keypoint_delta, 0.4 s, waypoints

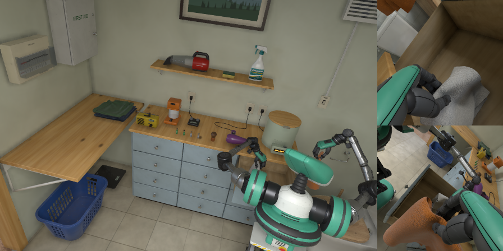R 918 911 1239, 5 100 -1, -98 5 21, 3, tips 17 41 123, 21 60 126, 3 58 126, -13 52 121, -28 54 109. L 648 1201 1457, -2 100 8, -87 -6 50, 2, tips 24 -43 123, 20 -63 126, 4 -57 125, -12 -53 122, -28 -55 109. Base. Camera 2011, 5 52 85, 99 -10 0

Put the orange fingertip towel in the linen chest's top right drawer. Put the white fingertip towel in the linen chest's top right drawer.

R500500500496500501504499499t501527487i499482493m501490495r500500500l500500500 L621574464485496516478499524t496475487i500521492m500507497r500500500 B500500500
